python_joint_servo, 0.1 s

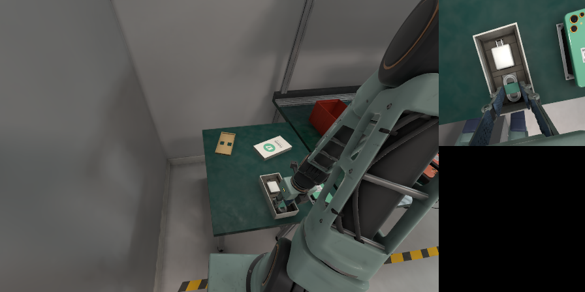R joints 30 22 4 144 15 10 -53, 312 -118 41, 10 3 -99, 20 -98 -1, 42. Torso joints 372. Base. Camera 1 136 692, 70 1 -72, 2 -100 0
arm.servo_j([0.531, 0.378, 0.075, 2.522, 0.264, 0.166, -0.922])
arm.gripper.move(0.042)
torso.move(0.372)
base.move(0.000, 0.000, 0.000)

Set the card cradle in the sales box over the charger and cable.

arm.servo_j([0.497, 0.286, 0.036, 2.521, 0.240, 0.259, -0.894])
